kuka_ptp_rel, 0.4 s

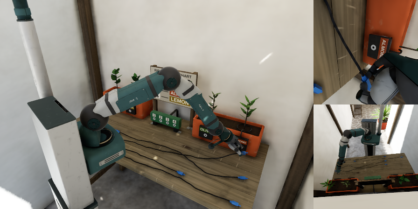R joints 30 60 86 -15 -77, 657 -380 101, 15 -77 -62, 88 39 -26, 3, tips 18 34 106, 18 59 108, 6 45 63. Torso joints 739. Base. Camera -237 -739 847, 58 67 -46, 75 -66 -1

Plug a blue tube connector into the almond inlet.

PTP_REL {A1 -1.82, A2 -1.69, A3 2.74, A4 1.22, A5 -14.52}
GRIP(0.0)
